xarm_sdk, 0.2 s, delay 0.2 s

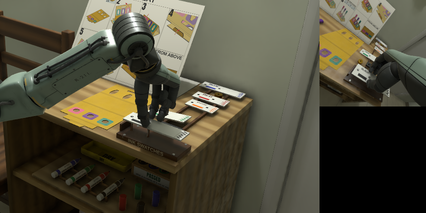R 525 -239 69, 1 0 -100, 97 25 0, 25, tips 20 35 148, 30 78 149, 8 81 149, -14 51 68. Camera -122 -898 537, 65 63 -43, 73 -68 9
arm.set_servo_cartesian([525.1, -238.9, 69.2, 179.7, 0.2, 104.5])
arm.set_gripper_position(186)
arm.move_thumb(19.6, 34.8, 148.1)
arm.move_index(30.3, 77.6, 148.9)
arm.move_middle(8.5, 80.7, 149.3)
arm.move_ring(-14.2, 51.3, 67.6)

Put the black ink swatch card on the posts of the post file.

arm.set_servo_cartesian([525.3, -238.4, 60.5, 179.7, 0.2, 104.0])
arm.set_gripper_position(76)
arm.move_thumb(20.5, 40.2, 146.9)
arm.move_index(30.1, 76.4, 148.8)
arm.move_middle(8.3, 76.9, 148.1)
arm.move_ring(-14.2, 51.4, 67.5)
